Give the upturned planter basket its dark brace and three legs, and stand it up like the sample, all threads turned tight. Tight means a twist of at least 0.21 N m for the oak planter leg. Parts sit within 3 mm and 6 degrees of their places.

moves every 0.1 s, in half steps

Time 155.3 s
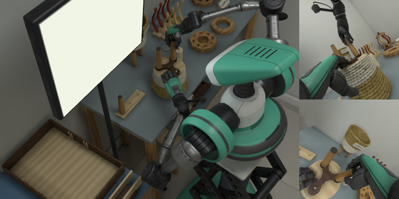C551 R521814585500600499429501570016t514532624i521564625m504562625r488558622l472561610e623751576 L520847554483565574523575439078t515500624i521406626m504407625r488406621l472405607e497841426

R496500505503610497500t505523492i499486496m500494498
R496500505503614497500t505527489i499484494m500493497e393464472
R496502505503614497500t505528488i499483494m501492497 Li500502499
R498500506501612496500t505527489m501493497e394492468 Lm500511500
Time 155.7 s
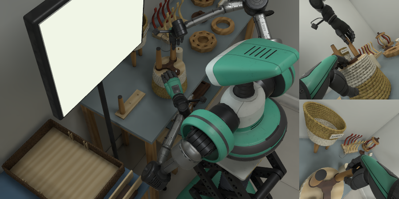C551 R520814586499600499503501600015t515532624i522563625m503562625r488558622l472561610e603745572 L520847554483565574523575438078t515500624i521406626m504406625r488406621l472405607e497841426

R500500506501612496500
R500502506501612496500i498484494e407514468
R502502504501612496500t505525490i498485495
R502500504501612496500t505524491e428534476 Li500501501
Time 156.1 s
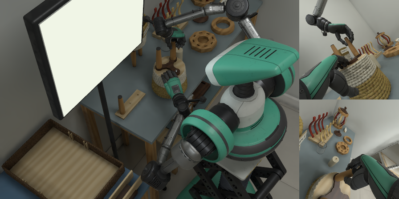C551 R520814586499600500576501565016t515532624i521564625m504562625r488558622l472561610e584748566 L520847554483566574523575438078t515500624i521407625m504406625r488406621l472405607e497840426

R503500503500608497500i499486496m501494498 Lm500512500
R503502503500596497500t505523492e459536486
R504502501500584497500e463518479
R504502501500562497500t505522492i499487496m500494498e471502475
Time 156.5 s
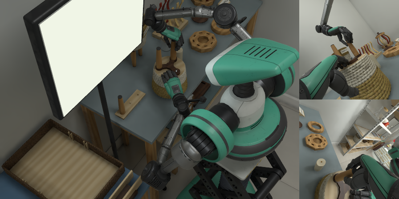C551 R521815586500600500600500498016t515532624i521564625m504562625r488558622l472561610e574754562 L520847554483566574523575438078t515500624i521407625m505406626r488406621l472405607e497840426

R502502501498530499500t505521493m500495498
Rt504520493i499488496 Lm499512499
hold
R502500501498500499500 Lm499513499
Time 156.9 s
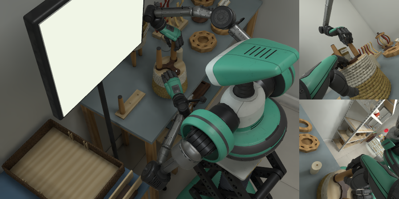C551 R521815586500600500599500484016t515532624i521564625m504562625r488558622l472561610e572754560 L520847554483566574523575438078t515500624i521407625m504406625r488406621l472405607e497840426

Rt502510497i499494498m500498499
R499502502498496499500t501500500i500499500m500499500
R499502502498488499500t500499500i500501500m500501500r500501500l500501500
R499500502498474499500t500498500i500501500m500502500r500502500l500502500
R497500503500450500500t500498500i500502500m500502500r500503500l500503500
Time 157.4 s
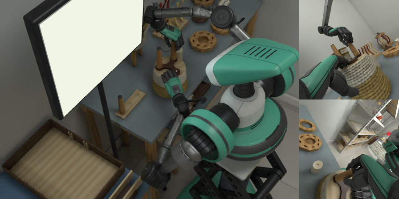C551 R521815587500600500600500494020t515529624i521566626m503564625r488559622l472561610e572753560 L520847554483566574523575438078t515500624i521407625m504406625r488406621l472405607e497840426

R496500502499418502500t500498500i500503500m500503500r500504500l500504500
R497500500499398502500t500492500i500508500m501509500r500513500l500509500
R498498499500394500500i500506500m501510500l500510500
R498498499500394500500m501505500l501509500
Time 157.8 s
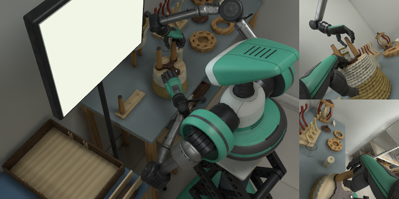C551 R520815587500600500580500560034t515523624i521572626m504572625r488570622l472570610e581744562 L520847554483566574523575438078t515500624i521407625m504406625r488406621l472405607e497840426

R500500497498392499500e575482532
R500502497498392499500e589508549
R500500500499392502500
R500500500499394502500
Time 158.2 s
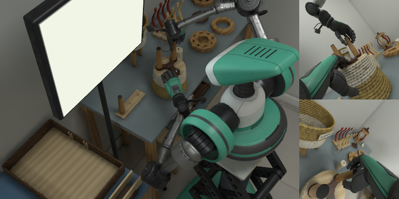C551 R520814586500600500511500599037t515521624i521573626m504573625r488573622l473575610e600744570 L520847554483566574523575438078t515500624i521407626m504407625r488406621l472405607e497840426

R500502497499394502500e602534537
R501502498497392500500 Li500501500
R502502501497392500500
R502500504499396502500
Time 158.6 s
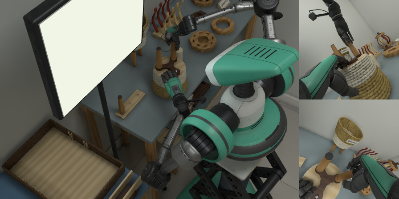C551 R520814586501600500435501576037t515521624i521573626m504573625r488573622l473575610e621752577 L520847554483565574523575438078t515500624i521407625m504407625r488406621l472405607e497841426

R503502503499404502500
R500502503497410503500e538536508
R500502503496412502500
R500502503497414500500e497556516
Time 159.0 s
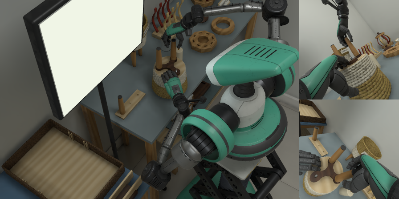C551 R521814586500600501403500524037t515521624i521573626m504573625r488573622l473575610e629761579 L520847554483566574523575438078t515500624i521407625m504407625r488406621l472405607e497840426

R500504503497410500500e479572522
R502504504497402500500
R500502503497396500500
R499500502497392500500
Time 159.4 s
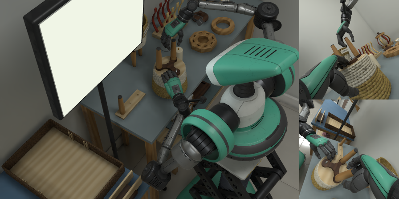C551 R522814586500600500415500447037t515521624i521573626m504573625r488573622l473575610e621772583 L520847554483565574523575438078t515500624i521407625m504407625r488406621l472405607e497840426

R499502502497390500500
R499502502500390500500e390504488
R499502502500392500500e386490477
R499500502500392500500
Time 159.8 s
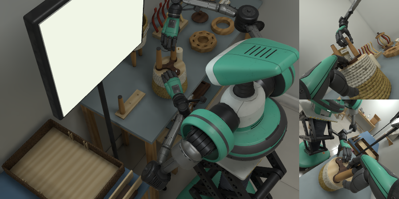C551 R522814587499600500470500404037t515521624i521573626m504573625r488573622l473575610e599773581 L520847554483565574523575438078t515500624i521407625m504407625r488406621l472405607e497840426

R499500502501404498500e400492463
R497500500500426497500e424480462
R498502499500444497500e446456462
R500500500501450498500e450440457 Le498498499
